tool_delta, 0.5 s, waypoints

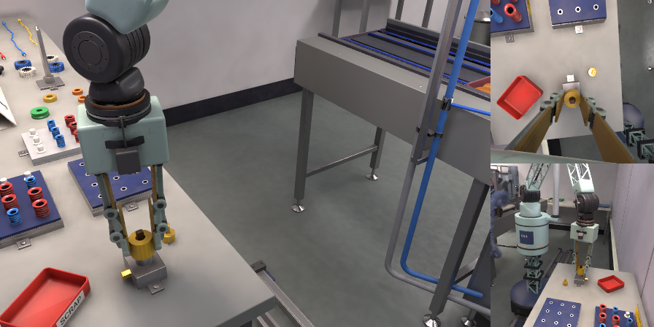R -177 515 570, 0 100 0, 95 0 30, 39. Camera 601, 0 54 84, 100 -1 0

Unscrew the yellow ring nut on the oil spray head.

R501499501500500406490
